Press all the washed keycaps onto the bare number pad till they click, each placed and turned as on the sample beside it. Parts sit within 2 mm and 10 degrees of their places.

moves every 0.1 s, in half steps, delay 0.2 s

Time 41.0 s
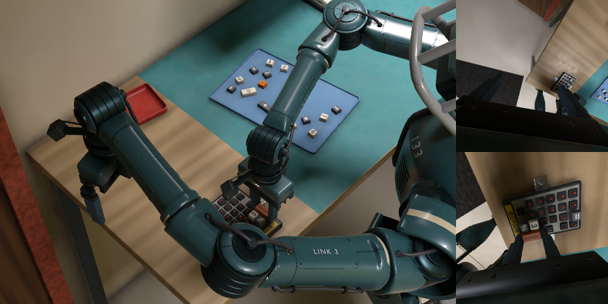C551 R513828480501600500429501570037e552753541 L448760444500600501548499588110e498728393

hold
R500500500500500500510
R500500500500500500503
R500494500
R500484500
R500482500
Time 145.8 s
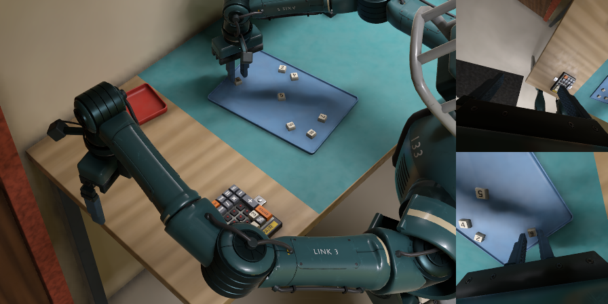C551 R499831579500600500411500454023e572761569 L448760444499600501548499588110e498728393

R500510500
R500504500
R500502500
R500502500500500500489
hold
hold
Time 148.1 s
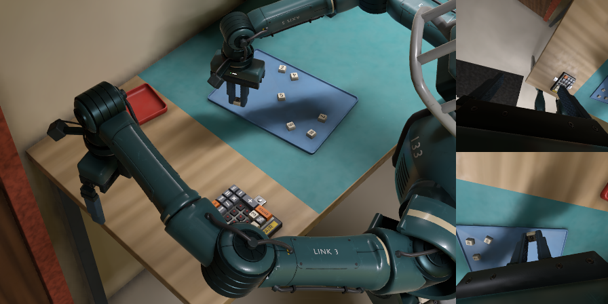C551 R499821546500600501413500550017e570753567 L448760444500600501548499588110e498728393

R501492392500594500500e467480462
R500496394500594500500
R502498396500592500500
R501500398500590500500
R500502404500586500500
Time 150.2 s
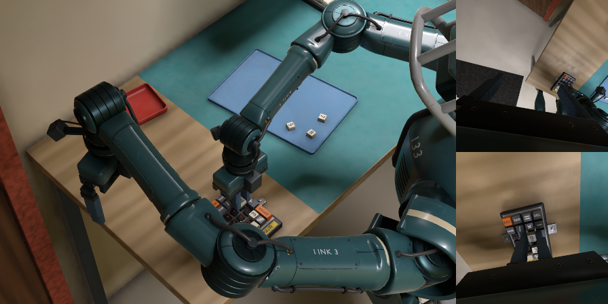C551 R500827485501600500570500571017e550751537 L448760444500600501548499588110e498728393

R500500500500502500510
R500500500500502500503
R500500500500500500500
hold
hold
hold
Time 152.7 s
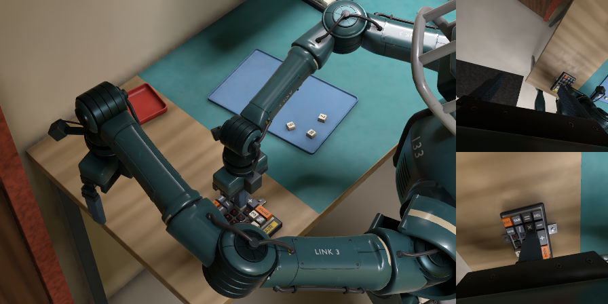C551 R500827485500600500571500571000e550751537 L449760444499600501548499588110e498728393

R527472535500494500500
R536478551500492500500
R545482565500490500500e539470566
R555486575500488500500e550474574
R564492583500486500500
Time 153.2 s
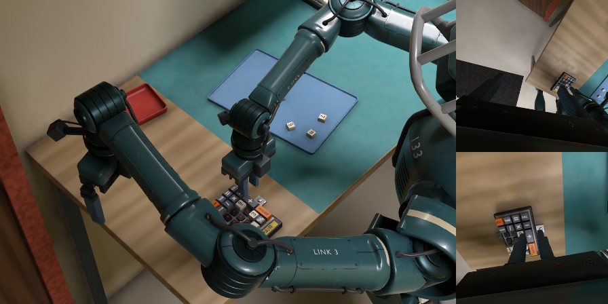C551 R506821492500600500568500573023e554746545 L448760444500600501548499588110e498728393

R567498590500486498500
R570502595500486498500
R573506598500486498500
R573508598500484498500
R570512593500484498500e594502559
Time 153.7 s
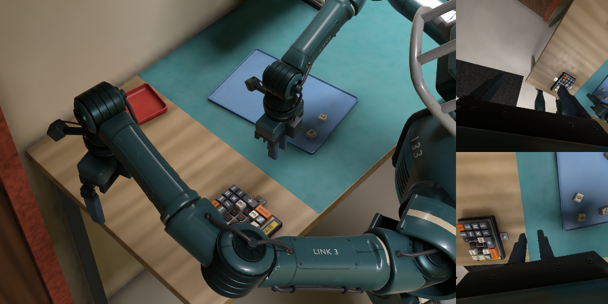C551 R525819517500600499557500582023e577742571 L448760444500600501548499588110e498728393

R565516588500486500500e592506548
R558518580500488500500e588510539
R552522571500490498500
R543526558500492498500
R530530541502494498500
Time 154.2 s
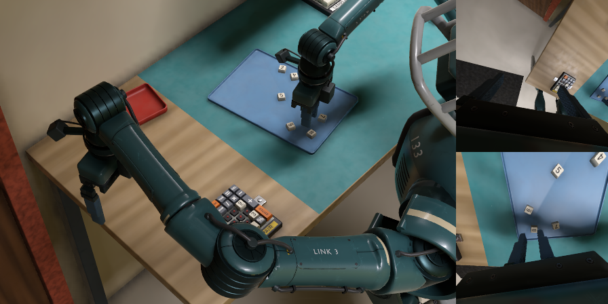C551 R541822538500600499547501588023e597744583 L448760444500600501548499588110e498728393

R519528525
R510518512500498500500
hold
hold
hold
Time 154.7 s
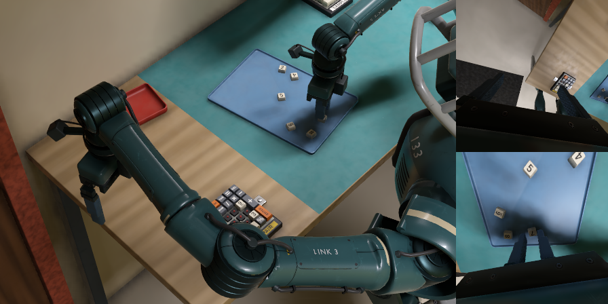C551 R548829548501600499542501591023e607748586 L448760444500600501548499588110e498728393

R500514500500502500500
R500528500500504500500
R500530500
R498520500
R500512498
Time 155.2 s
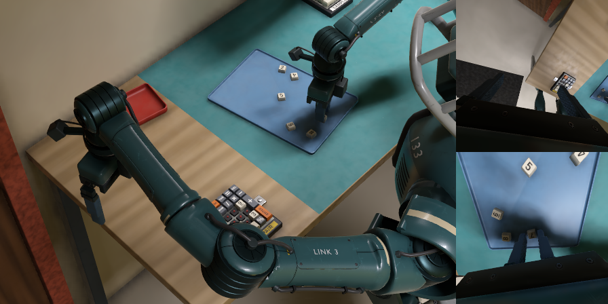C551 R548832548501600499544501590023e607749586 L448760444499600501548499588110e498728393

hold
hold
R500500500500500500489
hold
hold
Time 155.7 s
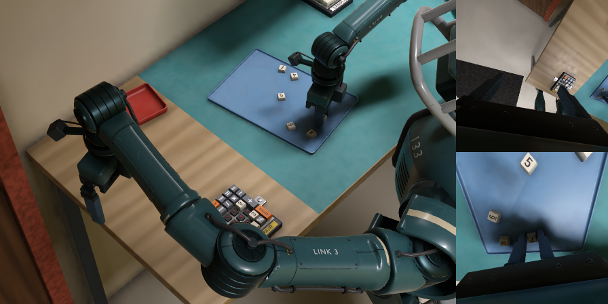C551 R548834548501600499544501590023e606750586 L448760444500600501548499588110e498728393

hold
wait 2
R500490500
R500478500500498500500
R497472495500494500500
R490474488500486500500
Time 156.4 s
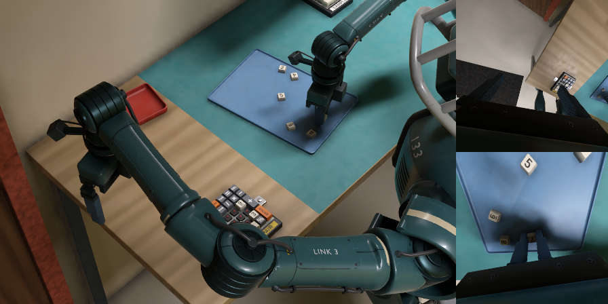C551 R548833548501600499544501590017e606750586 L448760444500600501548499588110e498728393

R482476478500474498500e473482492
R474476468500464498500e460480487
R467478456500452500500e450484483
R460480446500442500500
R453482441500432500500
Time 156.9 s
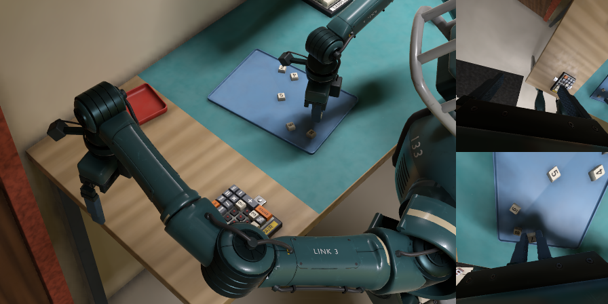C551 R543826541502600499517500599017e599745584 L448760444499600501548499588110e498728393

R451484434498426500500
R446486429498420500500
R443486424500416500500
R439488421500412500500e422496444
R440490420498410500500
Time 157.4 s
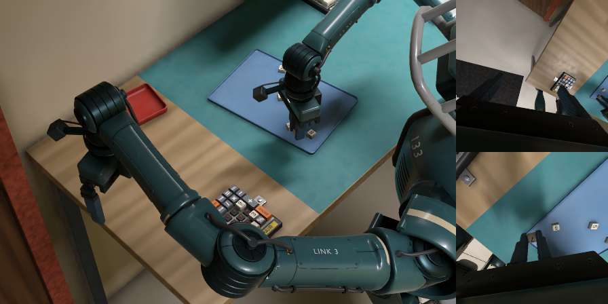C551 R531822525502600500455501589017e583744576 L448760444499600501548499588110e498728393

R438492417498406502500
R440496420500408502500
R441498422500410502500
R443500424498412502500
R444502429500418502500
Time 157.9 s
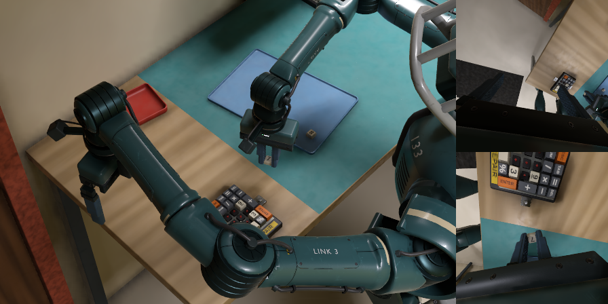C551 R514820504502600501403501525017e563746559 L448760444499600501548499588110e498728393

R447504431500422502500
R454506439500428500500
R458510446500436500500
R463512455498446502500
R471516463498458502500
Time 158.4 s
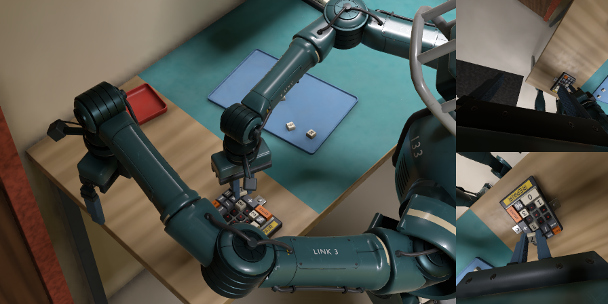C551 R500821485501600501411502454017e551751540 L448760444499600501548499588110e498728393

R481520475500470502500
R489520485500482502500
R493512492500490500500
R498504498
hold
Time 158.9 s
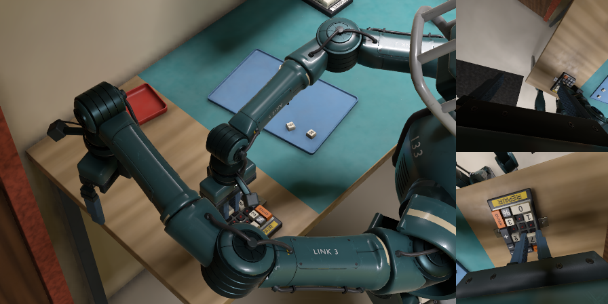C551 R494825478501600500429500429017e547756528 L448760444499600501548499588110e498728393

hold
R500512500
R500522500
R500518500
hold
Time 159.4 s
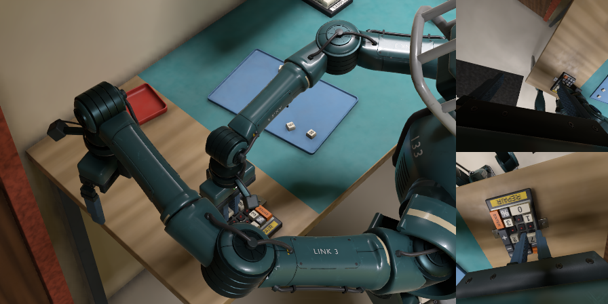C551 R494827478501600500429500429017e547757528 L448760444499600501548499588110e498728393

hold
R500500500
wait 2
R500500500500500500510
R500500500500500500503
R500494500
R500480500
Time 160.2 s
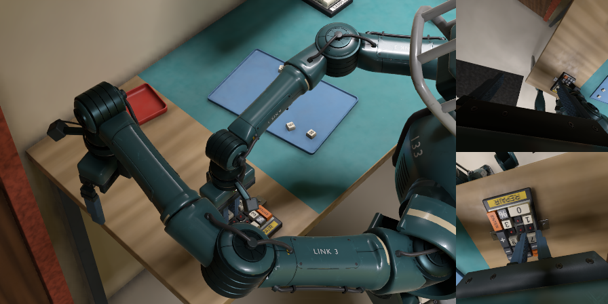C551 R494829478501600500429500429020e547758528 L448760444500600501548499588110e498728393

R500478500
R498488502
R495498503
hold
hold
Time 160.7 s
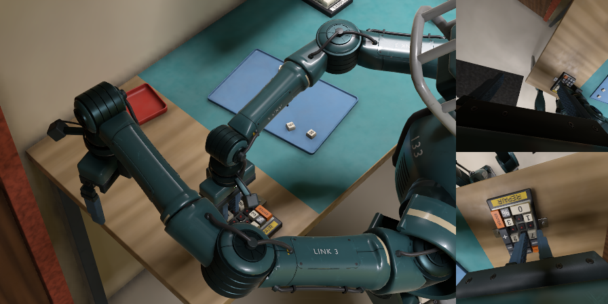C551 R494825478501600500429500429020e547756528 L448760444500600501548499588110e498728393

R500500500500500500480
hold
hold
hold
R500502500
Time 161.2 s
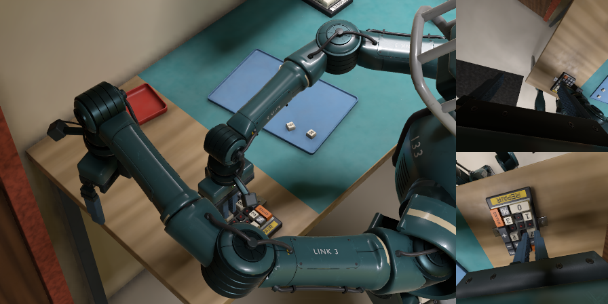C551 R493825478501600500429500429002e547756528 L448760444500600501548499588110e498728393

R500510500
R500518500
R500522500
R500524500
R502526500
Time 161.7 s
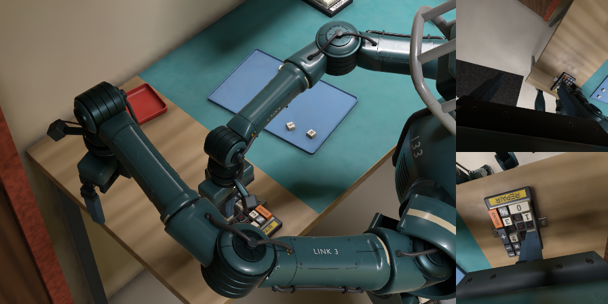C551 R493827478500600500429500429000e547757528 L449760444499600501548499588110e498728393

hold
hold
R502506500
R502490500500500498523
R508474510500502500500
R513464523500504502500
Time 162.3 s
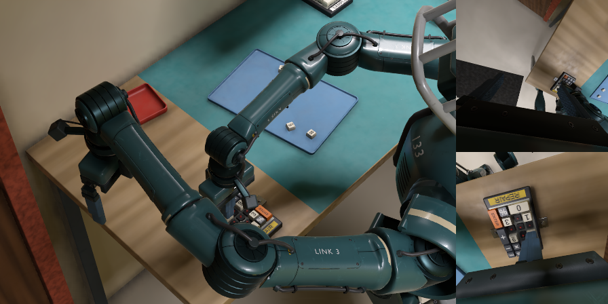C551 R493827478500600500429500429000e547757528 L449760444499600501548499588110e498728392

R523470544500508500500
R534478561500512498500
R542484579500514500500
R550488591500514500500e548478592
R558494602500516500500e557478594
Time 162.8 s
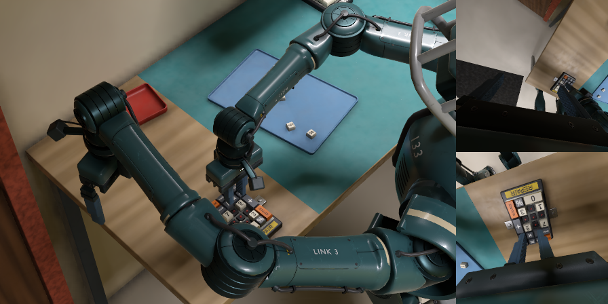C551 R500820489500600500425500434023e553751544 L448760444500600501548499588110e498728393

R561500607500520498500
R560506609500520498500
R560510609500518498500
R558514602500518498500
R555520598500518498500
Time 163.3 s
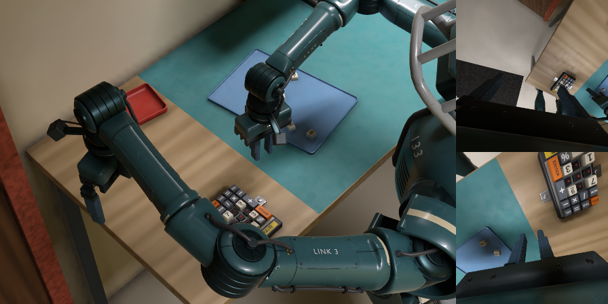C551 R515819517500600500415500448023e572748568 L448760444500600501548499588110e498728393

R549524586500514498500
R542528570500512500500e560508535
R528532549500508500500e539506521
R518532532500506498500e520510510
R507520516
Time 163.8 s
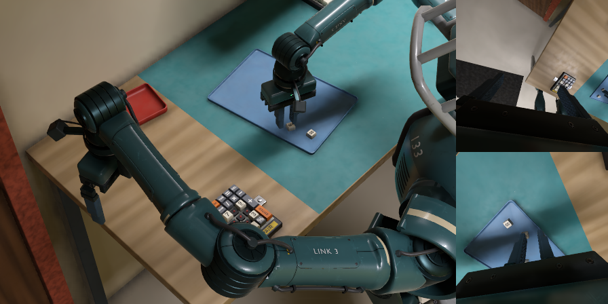C551 R528824538500600499409500459023e587750579 L448760444500600501548499588110e498728393

hold
R500500500
hold
R500502500
R500514500
R500528500
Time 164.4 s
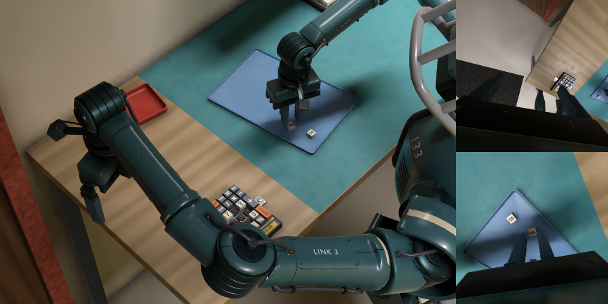C551 R530829542501600499408501462023e590752581 L448760444500600501548499588110e498728393

R500528500
R500520500
R500510500
R500504500
R500502500
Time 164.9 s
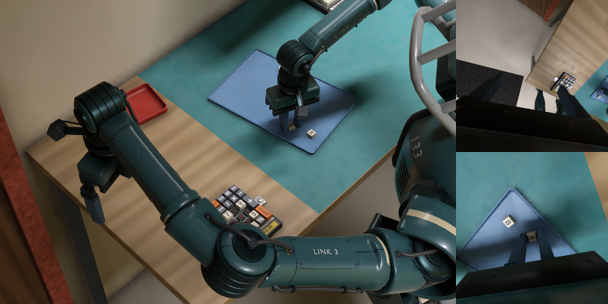C551 R530834542501600499408501461023e589754581 L448760444500600501548499588110e498728393

R500502500500500500489
hold
hold
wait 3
R502490500500500500500
R500476498
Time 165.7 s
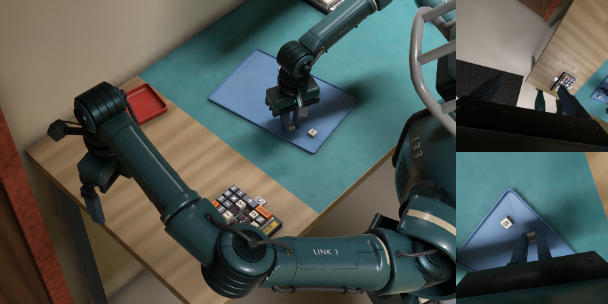C551 R530835542501600499408501461018e589755581 L448760444500600501548499588110e498728393

R495464487500508500500
R488462471500516500500
R476462448500528500500
R467466427500540500500
R459470407500550500500
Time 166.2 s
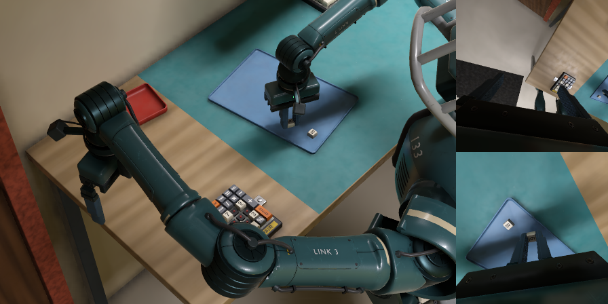C551 R528827538501600499405501470018e588752580 L448760444500600501548499588110e498728393

R453474394500558502500e421482440
R451480385500564502500
R450486383500566500500
R450494383500564500500
R452502389500560502500
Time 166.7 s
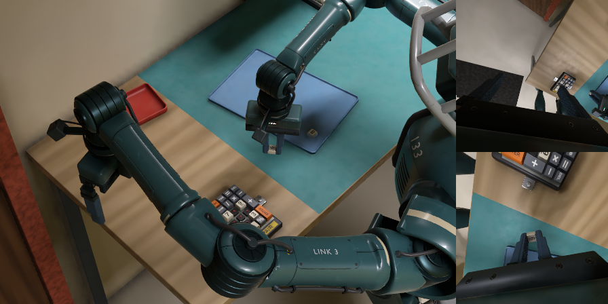C551 R517820511501600500402501521018e569748566 L448760444499600501548499588110e498728393

R458508401500556502500
R465516417500548502500
R473524443500534502500
R483530464498522502500
R492522482498510500500
